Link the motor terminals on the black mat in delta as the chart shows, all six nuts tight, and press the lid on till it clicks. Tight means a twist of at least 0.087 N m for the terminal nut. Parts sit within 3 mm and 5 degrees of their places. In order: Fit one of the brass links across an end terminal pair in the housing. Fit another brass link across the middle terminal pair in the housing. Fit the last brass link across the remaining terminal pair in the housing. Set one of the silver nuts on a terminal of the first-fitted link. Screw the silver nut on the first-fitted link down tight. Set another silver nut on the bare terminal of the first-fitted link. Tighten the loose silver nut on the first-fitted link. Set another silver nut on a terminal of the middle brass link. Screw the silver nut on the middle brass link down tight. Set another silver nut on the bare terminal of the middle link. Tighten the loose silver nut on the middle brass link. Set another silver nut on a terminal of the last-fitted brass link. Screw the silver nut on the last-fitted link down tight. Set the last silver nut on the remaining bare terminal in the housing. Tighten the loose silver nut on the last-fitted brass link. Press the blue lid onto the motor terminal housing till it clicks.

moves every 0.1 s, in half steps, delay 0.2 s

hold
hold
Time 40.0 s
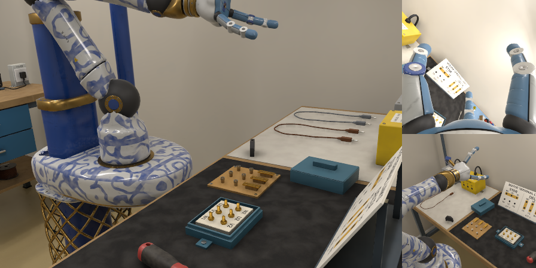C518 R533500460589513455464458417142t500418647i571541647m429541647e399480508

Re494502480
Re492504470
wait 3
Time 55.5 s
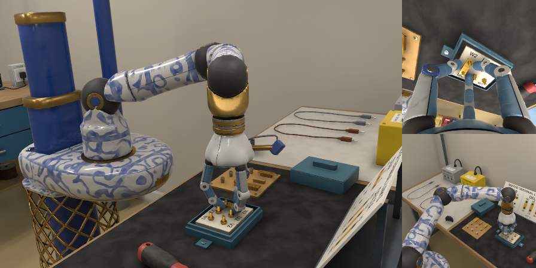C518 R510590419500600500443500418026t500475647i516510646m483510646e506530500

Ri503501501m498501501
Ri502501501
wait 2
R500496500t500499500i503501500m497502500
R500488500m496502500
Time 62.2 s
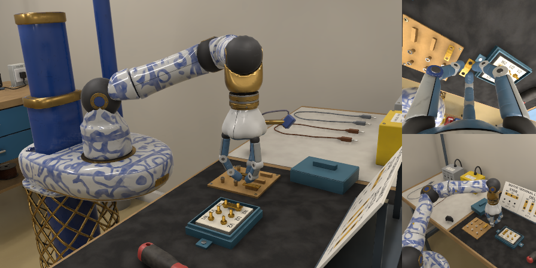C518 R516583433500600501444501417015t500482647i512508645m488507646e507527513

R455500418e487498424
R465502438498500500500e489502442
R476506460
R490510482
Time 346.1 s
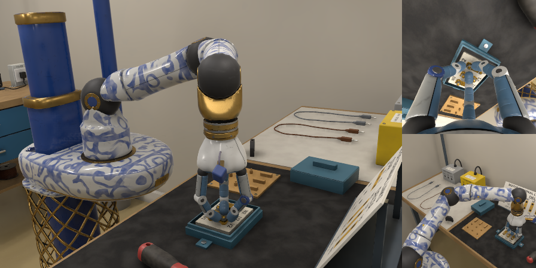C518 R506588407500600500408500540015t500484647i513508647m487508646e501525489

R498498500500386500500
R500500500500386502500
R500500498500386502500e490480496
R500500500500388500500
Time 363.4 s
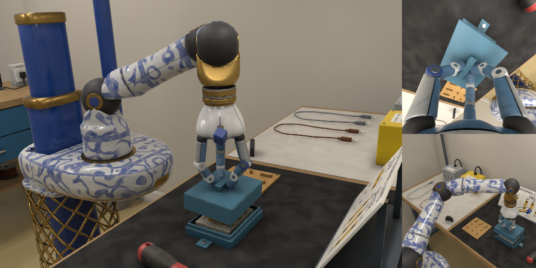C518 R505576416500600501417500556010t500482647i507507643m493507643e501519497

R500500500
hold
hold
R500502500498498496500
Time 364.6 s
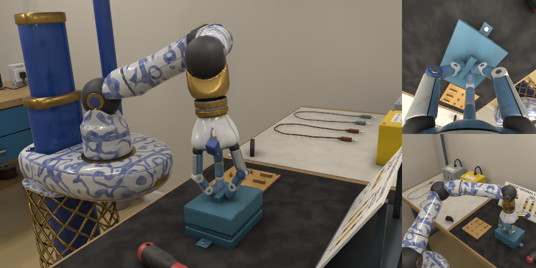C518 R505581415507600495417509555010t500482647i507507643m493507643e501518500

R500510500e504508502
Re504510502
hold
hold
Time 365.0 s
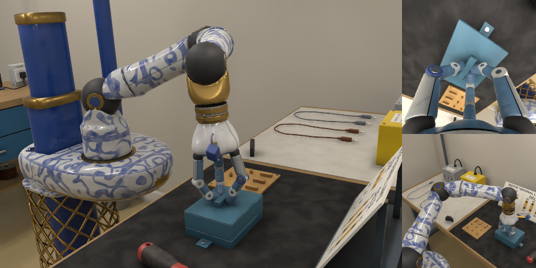C518 R505583415507600495417509555010t500482647i507507643m493507643e502520500

hold
R500506500
R500510500
R500512500
R500516500t500512495i495494496m504494497
R500520500t500513495i494493496m505493497
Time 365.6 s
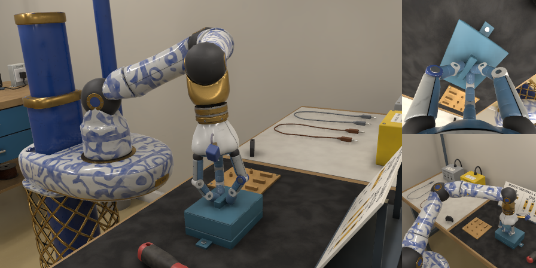C518 R505583415508600495417509555009t500482646i507508643m493507643e502520500

R500524500i493492495m507492496
R500528500t500514494i492492494m507492495
R500530500
Ri493492495
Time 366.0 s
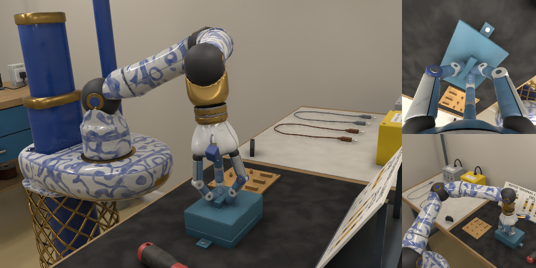C518 R505584415509599494417511555009t500483646i507508643m494508643e502520500

Ri492491494
Rt500515494i491490494m509491494
Rt500516493i490490493m509490493
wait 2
R500520502
R500512502
R500504502
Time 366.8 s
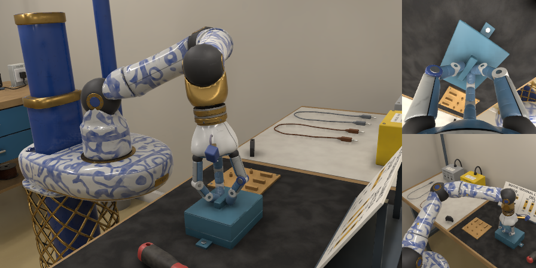C518 R505584415509599493417511555009t500483645i506508643m494508642e502520500

R498498502
R498496500
R498494500t500515493i492491494m508491494
Rt500514494i493492495m506492495
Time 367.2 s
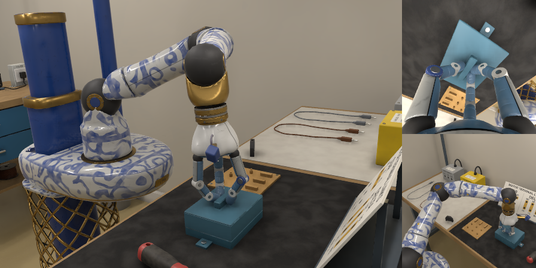C518 R505584415508600494417510555008t500483646i506508643m494508642e502520500

Rt500513494i494492495m505493496
Rt500512495i495493496m504493497
R500496502t500511495i496494497m503494497
Rt500510496i497494498m502495498
Rt500509496i498495498m501496499
Rt500507497i499496498m501497499
Rt500502499i499499499m500499499
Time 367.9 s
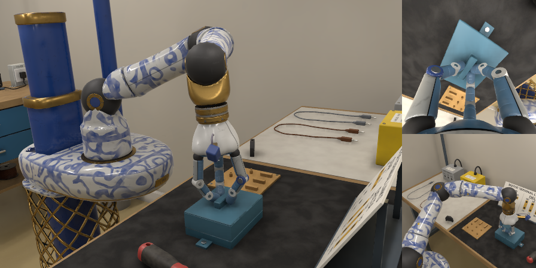C518 R505583415507600495417509555010t500482647i507508644m493508643e502519500

Rt500499500i500500499m500500499
Rt500499500i501500500m499500500
Rt500499499i502501500m498501500
Rt500498499i502501500m497501500
Rt500495500i507503501m493503501
Rt500492500i512504502m489504502
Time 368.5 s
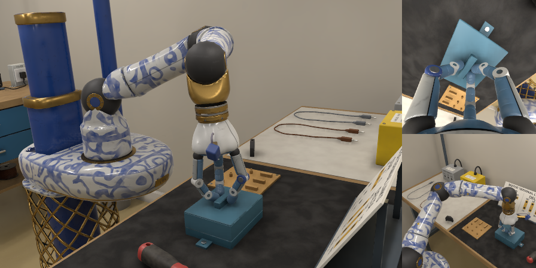C518 R505583416507600495417509555014t500480647i509509644m491509643e502519500

Rt500494500i512504502m489504503
Rt500497500m491502502
Ri505501501
hold
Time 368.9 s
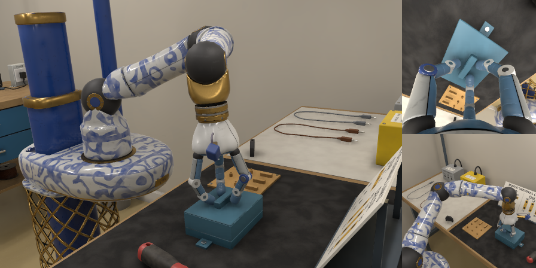C518 R505583416507600495417509555035t500473647i521513646m480513646e502519500

Rm497501501
R500494500m497501501
R500486500i502500501
R498472500
R498458500m501500500e496488502
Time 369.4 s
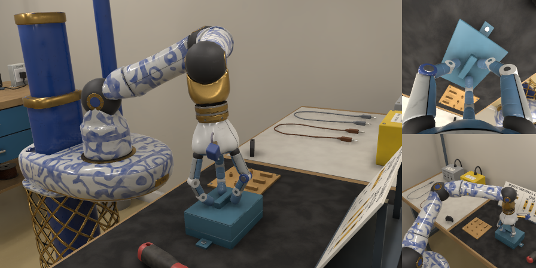C518 R505582416507600495417509555038t500472647i523513646m476514647e502519500

R496444502496500496500i499500500m501500500e492480508
R496436506492500494500i499500500e490470520
R490430512486500490500e488464538
R488430516478502486500
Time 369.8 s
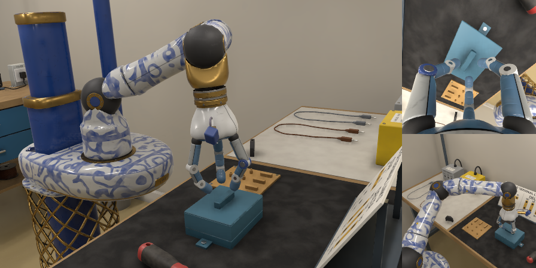C518 R505573416509599493417512555039t500472647i524514647m477514647e500514502

R484432522472502480500
R480438528466500476500
R478450528464500474500e481476592
R480464526464500476500e485490586
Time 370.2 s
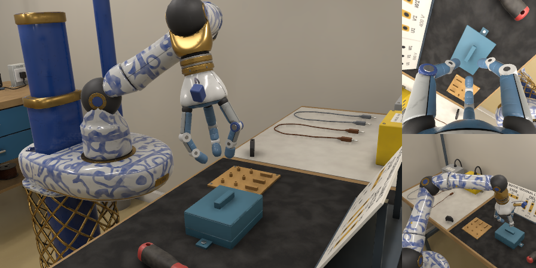C518 R503560418519596479420527553038t500472647i523513647m477514647e498508512

R484478522470500480500
R486490518476502484500
R492498512484502490500
R496500508490500494500
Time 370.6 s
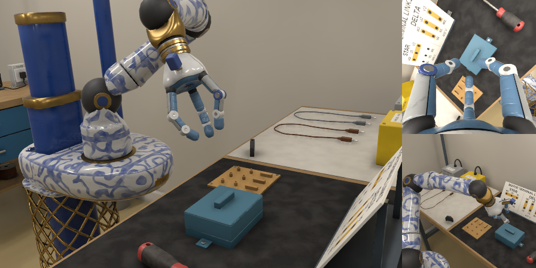C518 R499551424536582455428555542038t500472647i523513647m477514647e493504532

R498500504494500496500
hold
hold
hold
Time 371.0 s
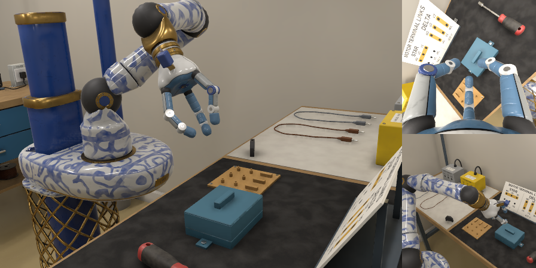C518 R498550425540576449431561538038t500472647i523513647m477514647e493505536

hold
hold
hold
hold
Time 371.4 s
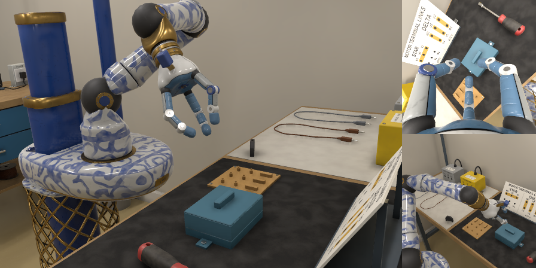C518 R498550425540576449431561538038t500472647i523513647m477514647e493505536

hold
hold
hold
hold
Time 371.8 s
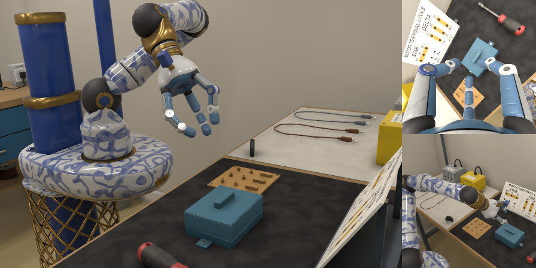C518 R498550425540576449431561538038t500472647i523513647m477514647e493505536

done
